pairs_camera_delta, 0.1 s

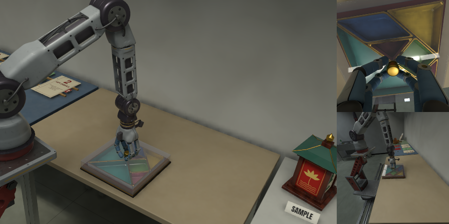R -176 182 1562, -7 85 52, 78 37 -51, 16, tips 18 -16 146, 18 15 146, -18 14 145, -18 -14 145. Base. Camera 1027, 9 -86 -51

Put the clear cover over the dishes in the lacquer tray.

position x=+0 y=+1 z=+0 grip=+16 thumb thumb_x=+0 thumb_y=-9 thumb_z=+1 index index_x=+0 index_y=+7 index_z=+1 middle middle_x=+0 middle_y=+12 middle_z=+2 ring ring_x=+0 ring_y=-11 ring_z=+2 | base forward=+0 left=+0 turn_left=+0.0
